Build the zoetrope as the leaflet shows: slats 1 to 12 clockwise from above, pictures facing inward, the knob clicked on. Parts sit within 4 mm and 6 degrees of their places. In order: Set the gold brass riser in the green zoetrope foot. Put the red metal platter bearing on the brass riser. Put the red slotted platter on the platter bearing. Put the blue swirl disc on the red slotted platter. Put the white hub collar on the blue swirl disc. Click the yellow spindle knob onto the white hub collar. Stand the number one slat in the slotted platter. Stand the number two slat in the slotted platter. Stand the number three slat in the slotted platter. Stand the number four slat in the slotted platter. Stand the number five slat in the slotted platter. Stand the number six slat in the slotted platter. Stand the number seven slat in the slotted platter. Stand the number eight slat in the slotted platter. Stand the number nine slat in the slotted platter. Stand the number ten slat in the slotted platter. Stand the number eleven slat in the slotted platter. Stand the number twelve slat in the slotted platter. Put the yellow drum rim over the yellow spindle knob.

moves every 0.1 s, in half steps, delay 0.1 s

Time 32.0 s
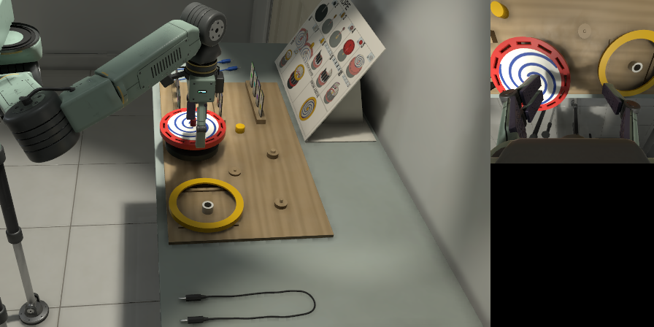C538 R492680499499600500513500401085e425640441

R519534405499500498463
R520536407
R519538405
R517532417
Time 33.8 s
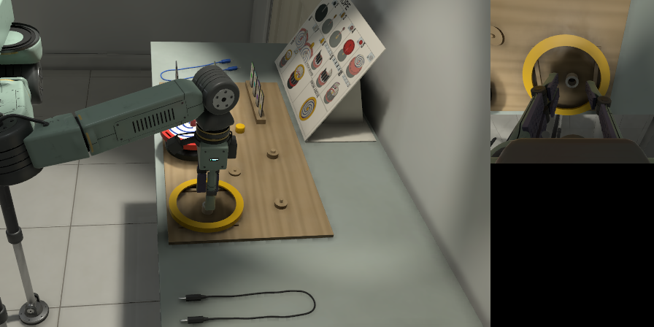C538 R499693467500600500513500401044e416648435

R500536500
R500530500500500500476
R500520500
hold
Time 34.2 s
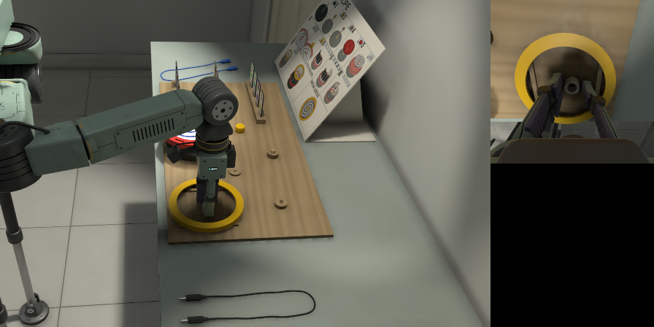C538 R499700467500600500513500401026e416651435

hold
hold
hold
R501496502
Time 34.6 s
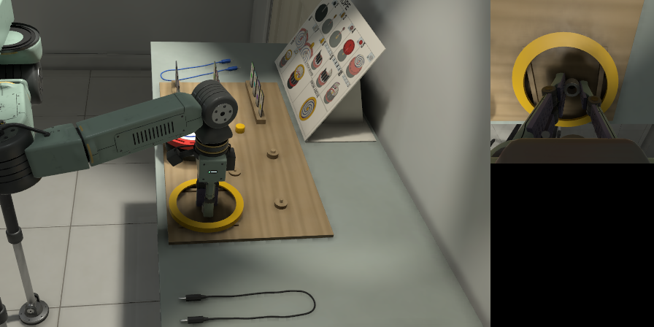C538 R499700467500600500513500401022e416651435

R499472504
R496442514
R491418543
R486414574
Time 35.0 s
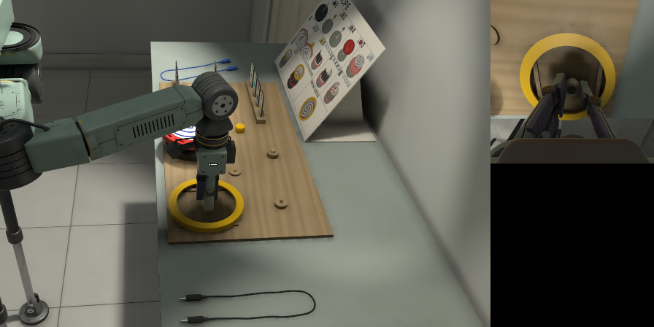C538 R498692469500600500513500401022e417646436

R481428603
R476450619e534454527
R474470626e539460529
R473480631e545464534
